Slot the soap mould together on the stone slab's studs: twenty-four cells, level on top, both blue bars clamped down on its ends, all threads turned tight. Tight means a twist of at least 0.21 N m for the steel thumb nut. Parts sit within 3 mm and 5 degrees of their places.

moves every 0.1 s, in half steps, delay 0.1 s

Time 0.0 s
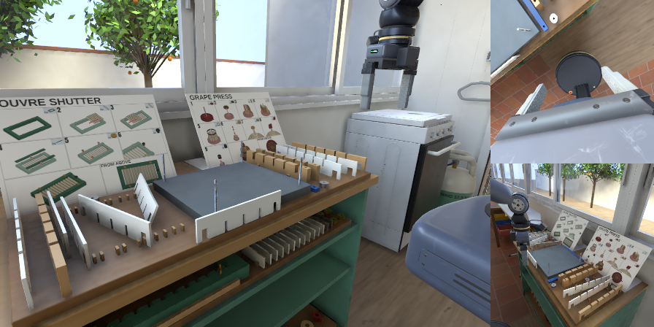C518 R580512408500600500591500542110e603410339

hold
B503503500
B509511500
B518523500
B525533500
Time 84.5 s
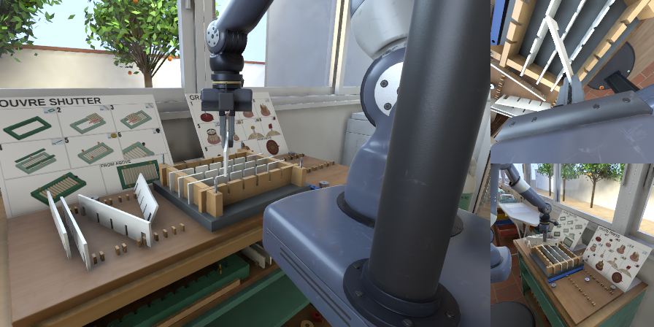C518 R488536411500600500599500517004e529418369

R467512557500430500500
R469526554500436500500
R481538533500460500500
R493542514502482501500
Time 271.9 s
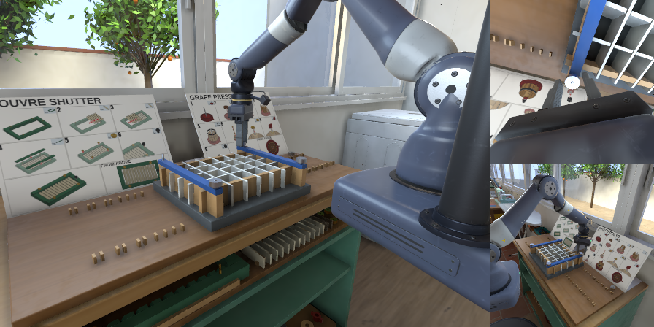C518 R499549473500600500472500404040e546442422

R513452509500488500500
R534462530500464500500
R552480548500444500500
R561492557499434502500
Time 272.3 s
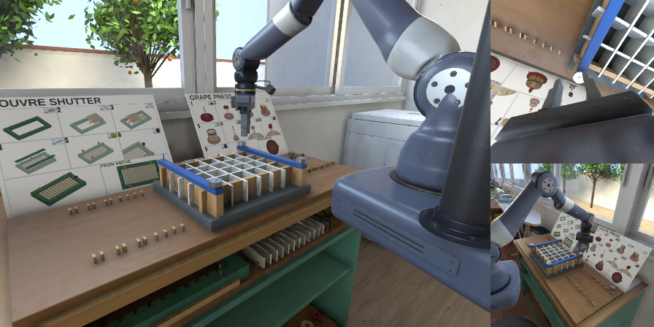C518 R505542479500600500496500400040e550439423

R562496560499432502500
R564498561500432500500
R565500559500432500500
R564500561500430500500
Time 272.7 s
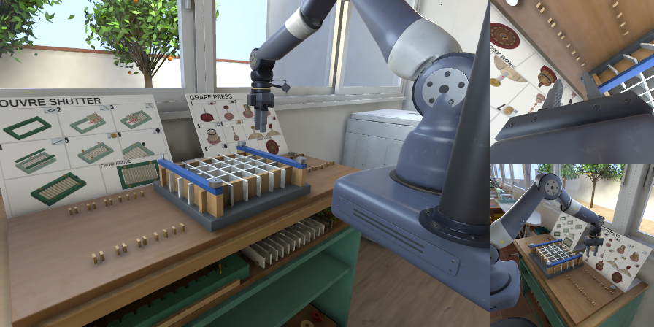C518 R517541491500600500539500408040e555440428

R564498561500430500500
R564498561500430500500
R563500558500432500500
R563498558500432500500
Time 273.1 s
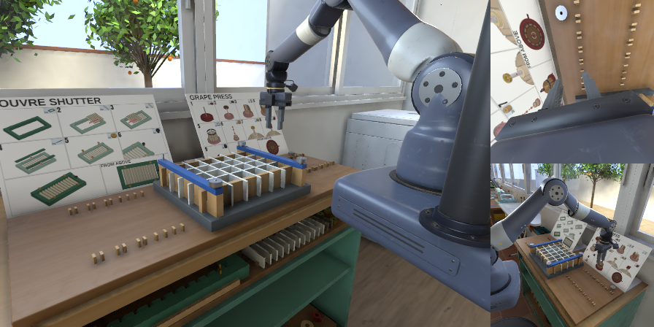C518 R531541505500600499580500440040e562444435

R562500560500430500500
R562502560500430500500
R559520556500434500500
R552548548502444501500
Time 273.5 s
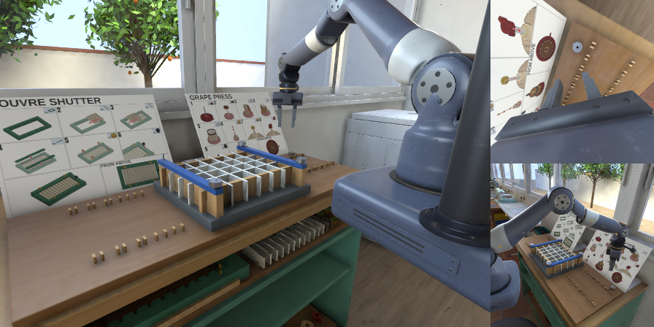C518 R544542518500600499599500489040e568450442

R537574534502460501500
R521588517501478498500
R509584504501492498500
R503562499
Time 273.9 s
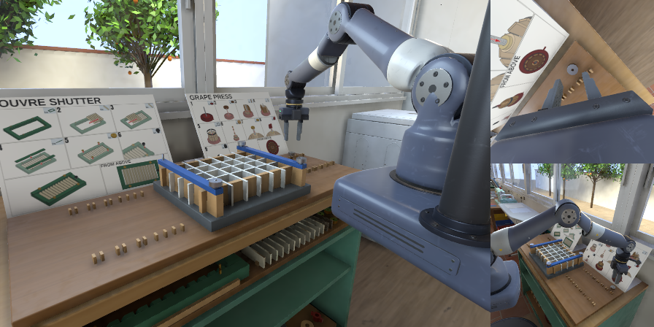C518 R551561524500600499599500514040e570464451

R501538498
R501516498
R500502500
hold
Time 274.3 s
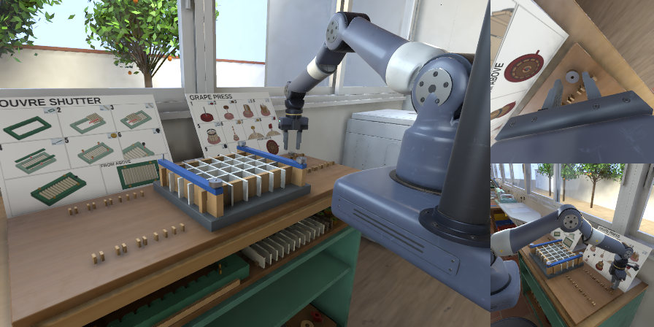C518 R551566524500600500599500514040e570467452

hold
hold
hold
R499498497
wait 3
R503512499
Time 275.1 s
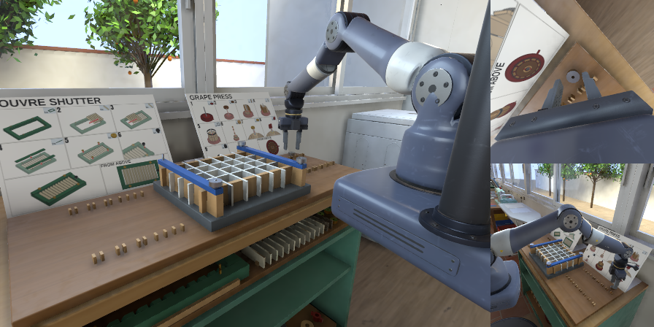C518 R551566524500600500599500514040e570467452

R504524497
R504528497
R501522498
R500514500
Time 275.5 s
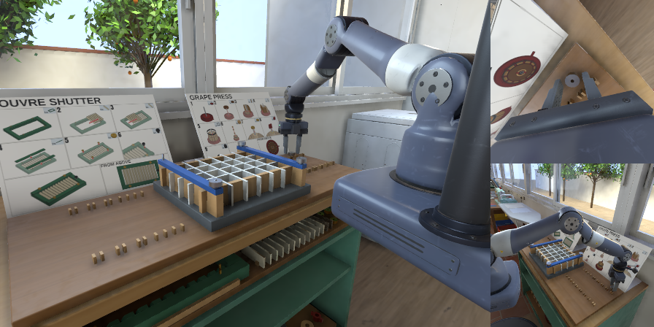C518 R551572524500600500599500514040e570470453

hold
hold
R501496498502498501460
hold
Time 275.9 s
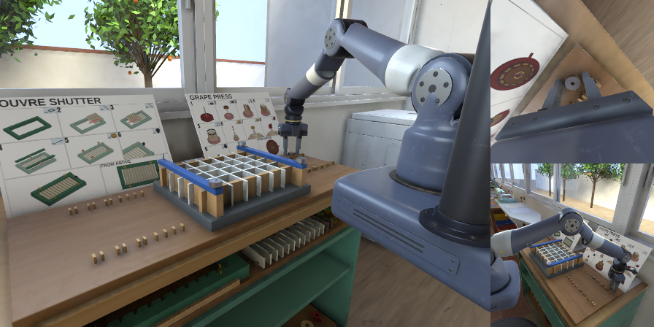C518 R551573524500600500599500514040e570470454

R501498498500500500500
hold
hold
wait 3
R501466498
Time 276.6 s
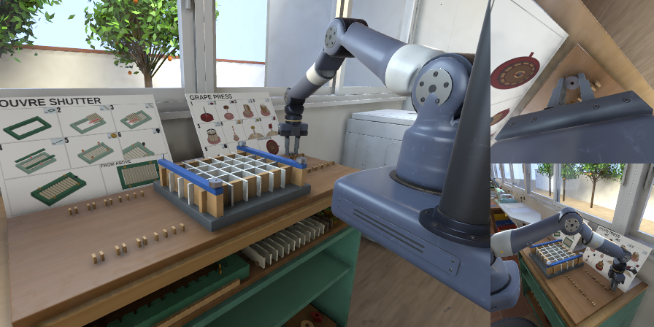C518 R551572524500600500599500514026e570470454

R501432498
R499404497
R495398493500494500500
R478402478500478500500
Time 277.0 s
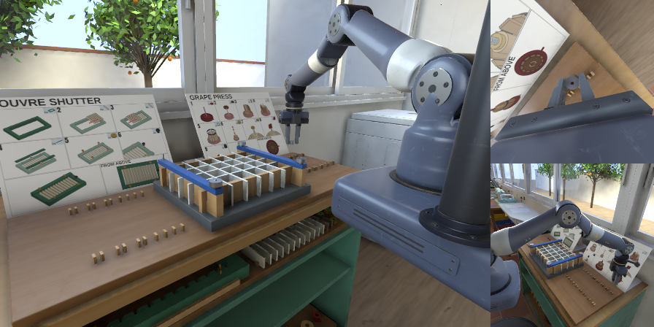C518 R550554524500600501599500516026e570459449

R458422459498460499500
R438452440498444499500
R426478429499434502500
R421492425499430502500
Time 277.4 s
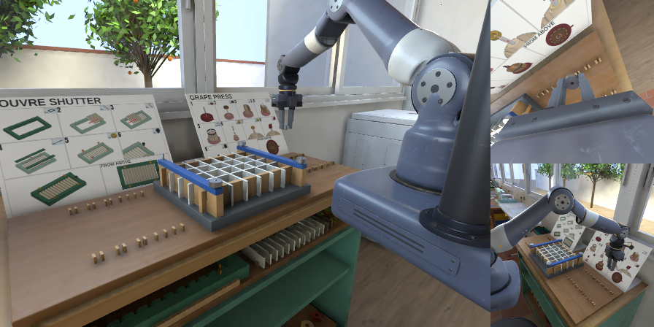C518 R540543514500600500588500547026e567451442

R421496425500428500500
R423498426500430500500
R419498424500428500500
R421498425498428499500
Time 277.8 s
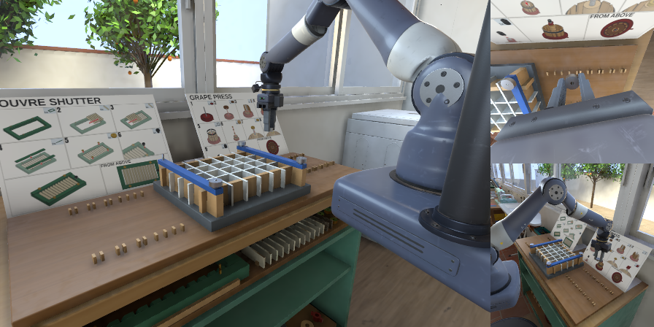C518 R520543496500600501545499589026e557443431

R422498428498430499500
R423498426499430502500
R421498425499428502500
R423498426499428502500
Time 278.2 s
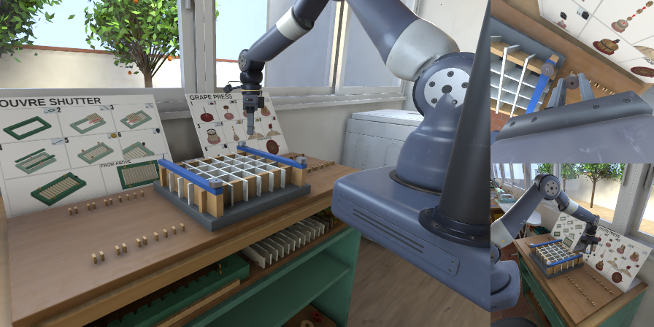C518 R504543482500600500499500600026e551441425

R421498425500428500500
R423496426500430500500
R423498426499430502500
R420498427499428502500
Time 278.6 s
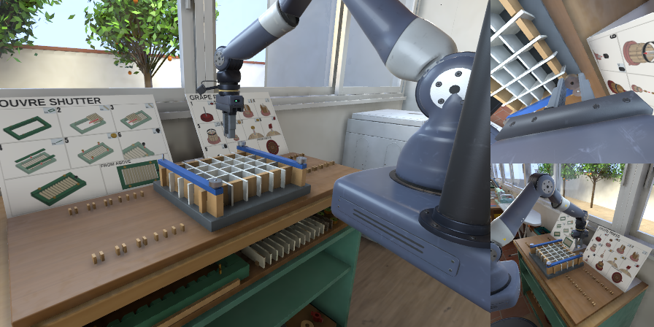C518 R484543464500600500442500581026e540442415

R422498428500430500500
R421498425500428500500
R421498425499428502500
R424498429499430502500
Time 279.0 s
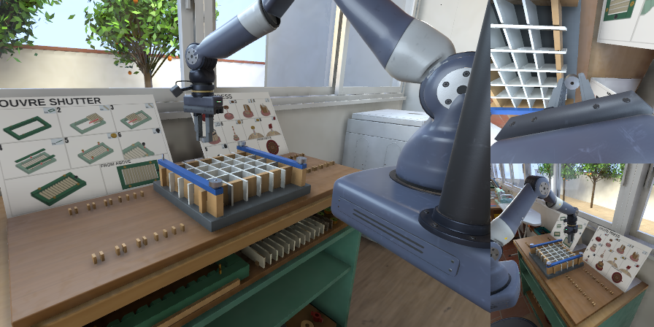C518 R468543450500600501411500545026e533444410

R424498429500430500500
R424498429500432500500
R430500434499436502500
R449508450499452502500
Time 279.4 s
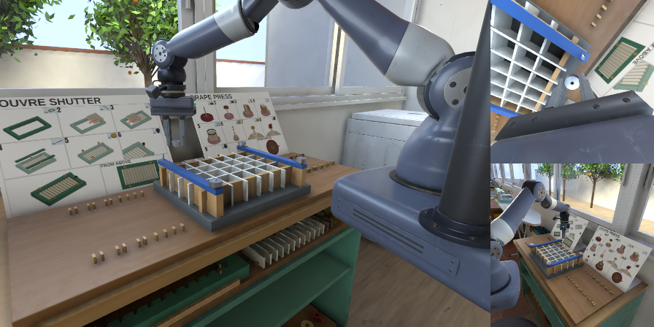C518 R449543432500600500401500488026e522452401

R470514470499472502500
R487510487500488500500
R497504496500496500500
R503498499
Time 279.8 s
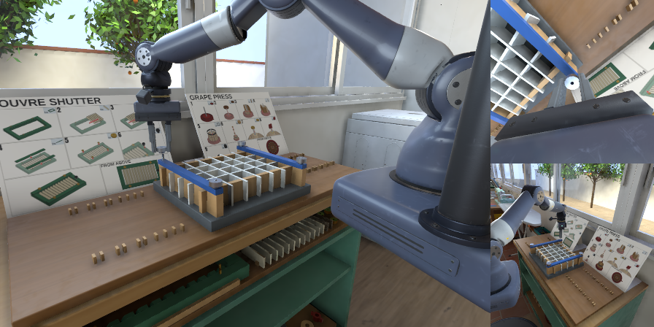C518 R445545428500600500403500475026e519456399

hold
hold
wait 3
R504498500
hold
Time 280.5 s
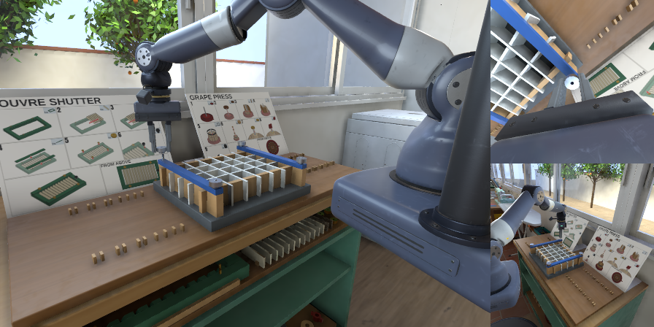C518 R445545428500600500403500475026e519456399

hold
hold
R502500501
R504502502
R504506500
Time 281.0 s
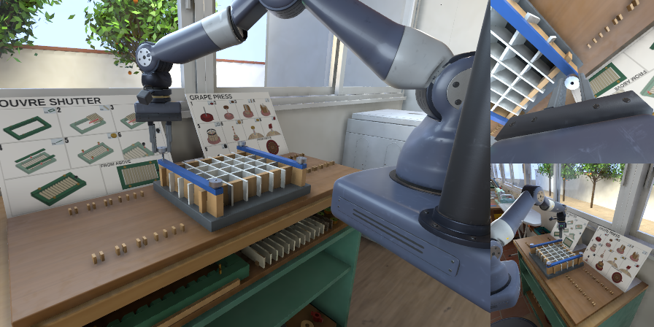C518 R445546429500600500403500475026e519456399

R503508499
R501508498
R503508499
R503508499
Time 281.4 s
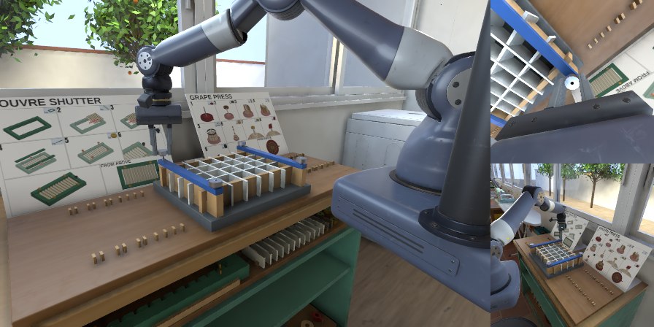C518 R445548429500600500403500475026e519457399

R503508499
R503506499
R503506499
R503504499
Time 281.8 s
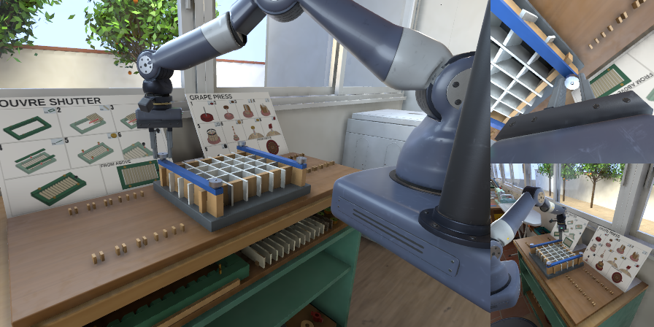C518 R445550429500600500403500475026e518457400

R503504499
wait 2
R503504499500544500500
R503504499500588500500
R503504499500604500500
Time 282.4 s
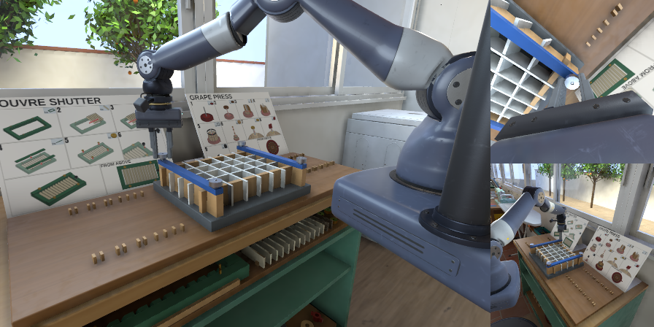C518 R445550429500600500400500507026e518457400

R503504499500604500500
R503504499500604500500
R503504499500606500500
R503504499500604500500
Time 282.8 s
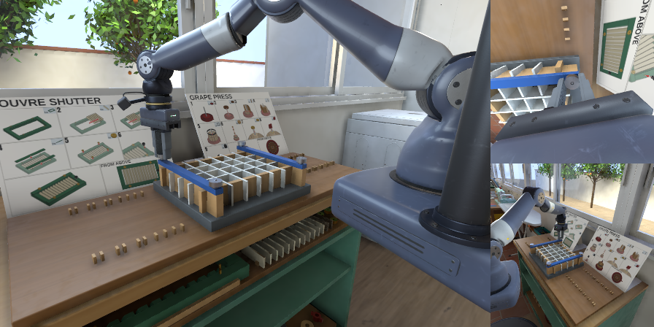C518 R445550429500600500427500568026e518458400

R503504499500606500500
R503504499500606500500
R503504499500606500500
R503504499500606500500
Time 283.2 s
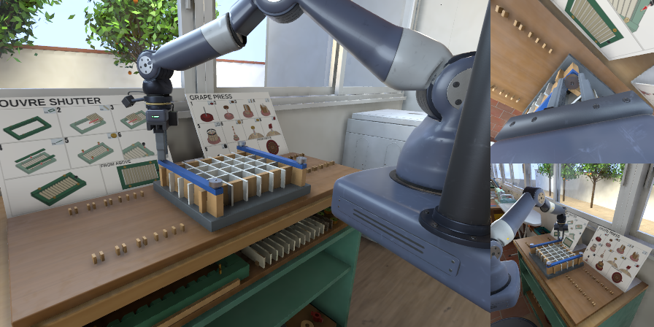C518 R445550429500600499507501600026e518458400

R503504499500606500500
R503504499500604500500
R503504499500606500500
R503504499500608500500
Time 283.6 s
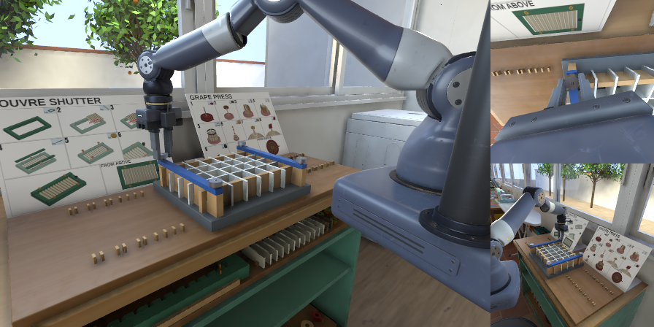C518 R445550429500600499576501566026e518458400

R503504499500606500500
R503504499501606498500
R503504499501606498500
R503504499500606500500
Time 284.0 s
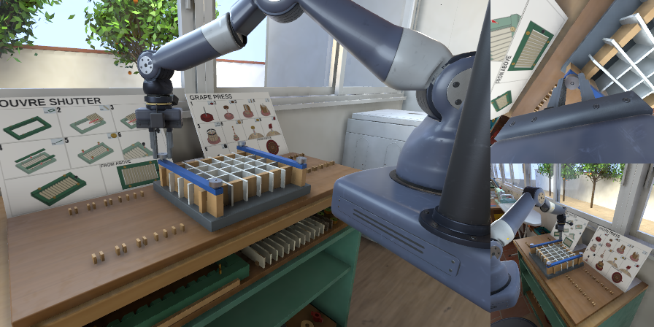C518 R445550429500600500600500502026e518458400

R503504499500604500500
R503504499500606500500
R503504499500606500500
R503504499500604500500
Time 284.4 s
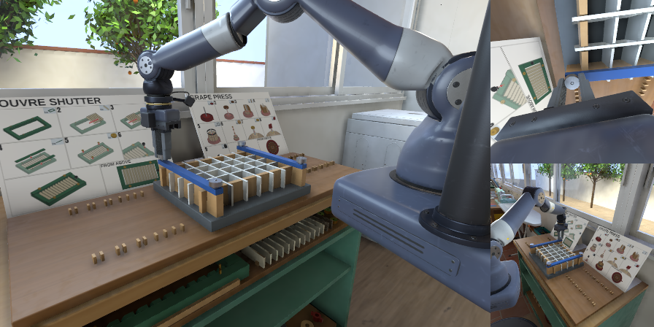C518 R445550429500600499565500424026e518458400

R503504499500606500500
R503504499500606500500
R503504499500596500500
R503504499500560500500
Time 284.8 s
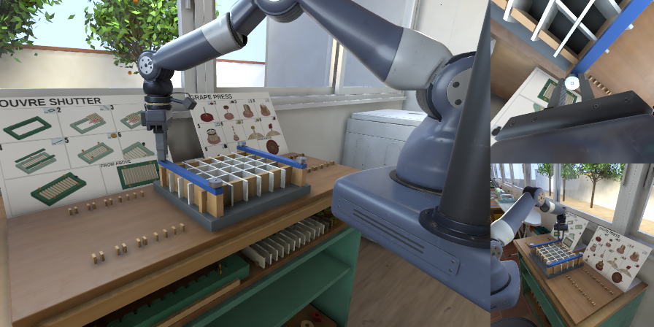C518 R445550429499600500502500400026e518458400

R503504499500524500510
R503504499500506500508
hold
hold
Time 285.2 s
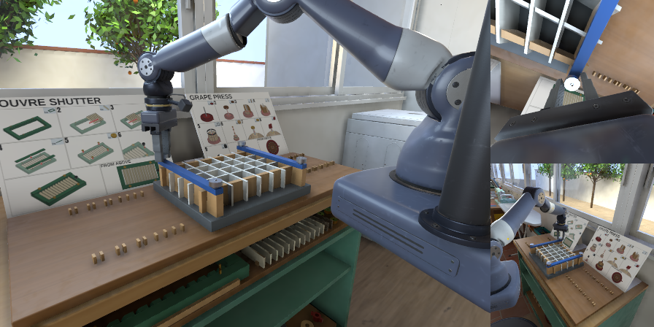C518 R445551429500600499484499401034e518458400

R503496499500492500500
R503496499500454500500
R501498498500414500500
R500498500500398500500
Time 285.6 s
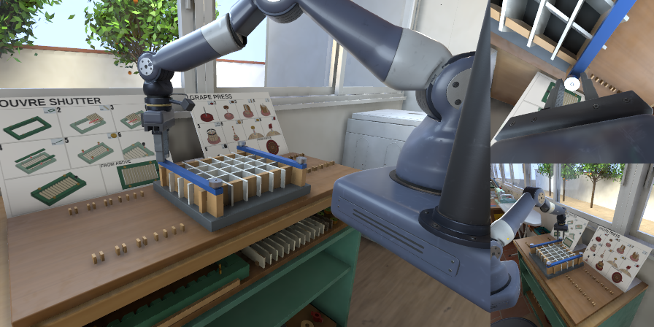C518 R445551429500600500516500401034e518458400

R503498499500394500500
R504498500499394502500
R503498499499394502500
R502498501500396500500
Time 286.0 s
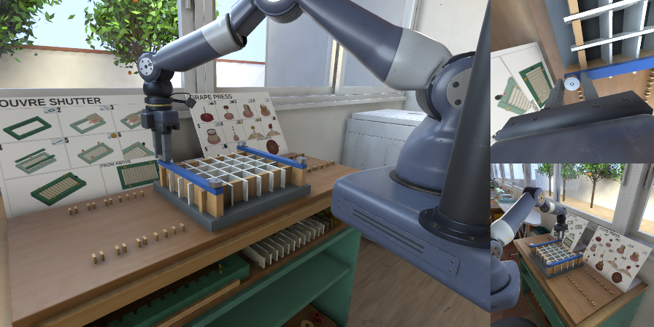C518 R446551429499600499577500436034e518458400

R503498499500394500500
R503498499500392500500
R503498499500392500500
R501498498500394500500
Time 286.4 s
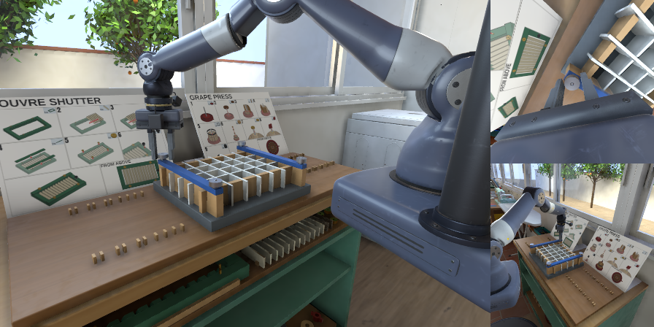C518 R445551429500600500598500521034e518458400

R503498499500394500500
R503498499500394500500
R503498499500394500500
R503498499500394500500
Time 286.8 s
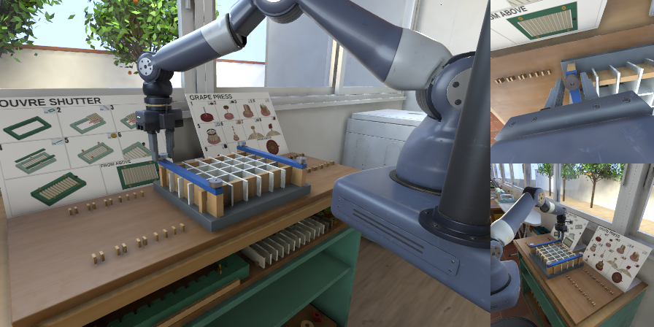C518 R445551429500600500553500585034e518458400

R503498499500394500500
R502498501500394500500
R502498501500394500500
R503498499500392500500
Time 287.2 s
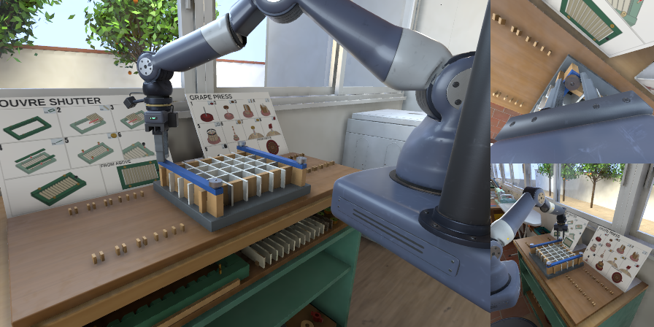C518 R445551429500600500475500597034e518458400

R503498499500394500500
R501498498500394500500
R501498498500396500500
R503498499500394500500
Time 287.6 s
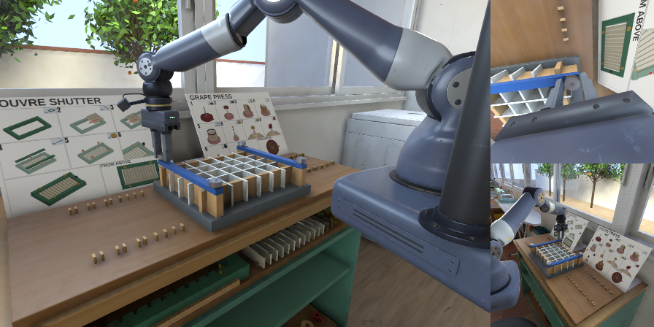C518 R445551429500600500413500549034e518458400

R503498499500394500500
R502498501500394500500
R503498499500402500500
R503498499500438500500
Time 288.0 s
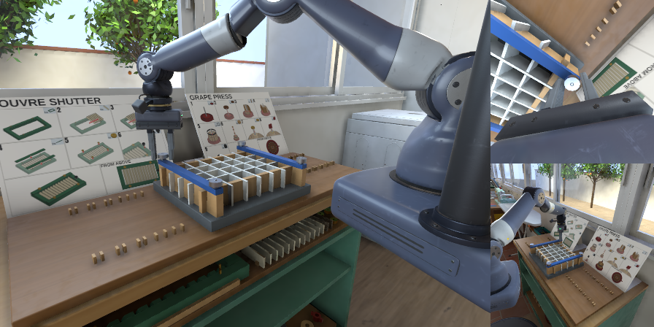C518 R445551429500600500402500483034e518458400

R503498499500478500500
hold
R503498499499500502500
hold
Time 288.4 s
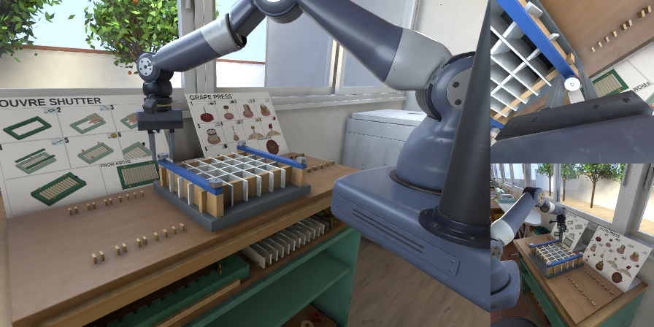C518 R445551429500600500407500464034e518458400

hold
R502498501500500500466
hold
hold
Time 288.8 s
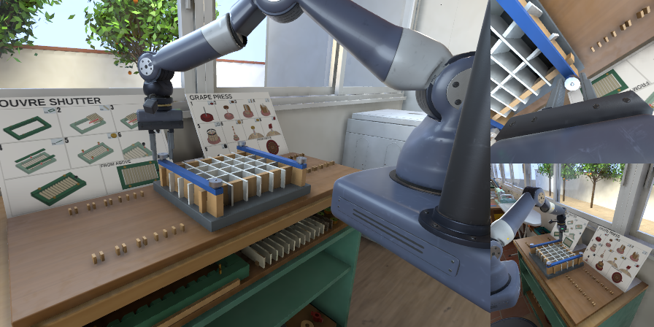C518 R445551429499600500407499464028e518458400

R503498499
R503498499500508500500
R503498499500544500500
R503498499500584500500
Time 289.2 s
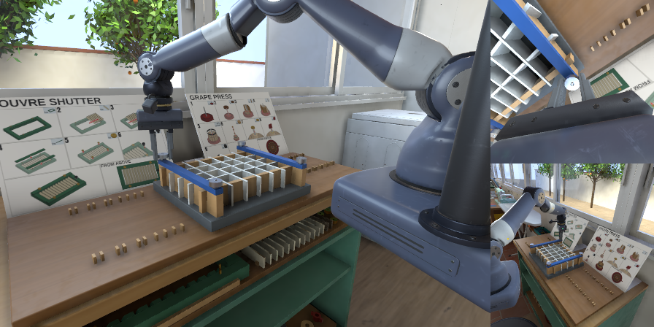C518 R445551429499600500405499470027e518458400

R503498499500604500500
R503498499500608500500
R503498499500608500500
R503498499500606500500
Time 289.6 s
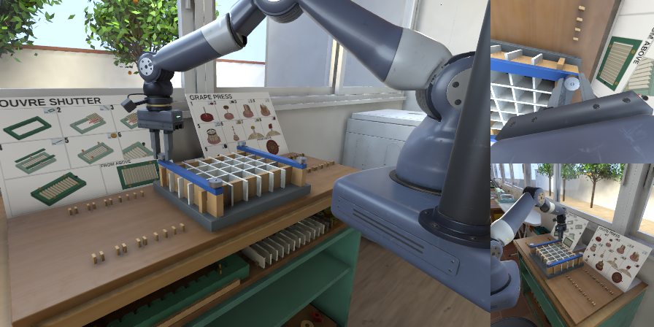C518 R445551429499600500416500554027e518458400

R503498499501606498500
R503498499501608498500
R503498499500608500500
R503498499500606500500
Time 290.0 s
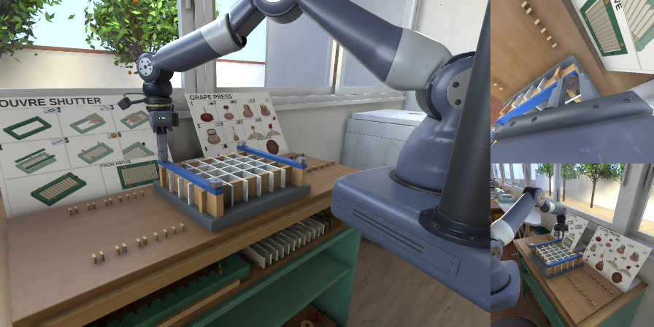C518 R445551429500600500480500598027e518458400

R503498499500608500500
R503498499500606500500
R503496499500608500500
R503496499500606500500
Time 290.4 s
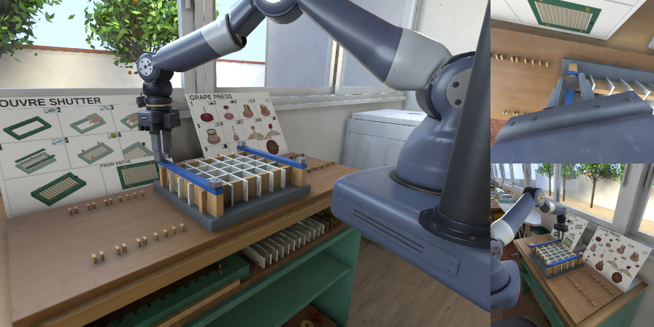C518 R445551429500600499549500587027e518458400

R503496499500606500500
R503496499500606500500
R503496499500606500500
R503496499500606500500
